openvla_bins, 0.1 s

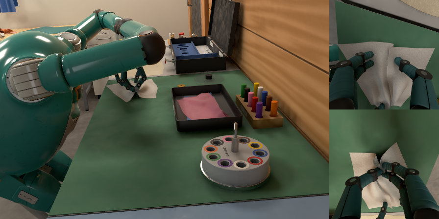R -123 -86 1202, 6 91 41, -100 8 -5, 0, tips 0 -11 143, 12 4 142, -12 0 146. L -162 -130 1356, 6 91 40, 97 -15 20, 47, tips 0 32 146, 12 -31 147, -12 -31 147. Base. Camera 433, -7 -91 -40

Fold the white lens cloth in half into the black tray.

128 128 128 128 128 128 0 128 128 128 128 128 128 128 128 128 129 128 128 128 128 128 76 128 128 128 128 128 128 128 128 128 128 128 128
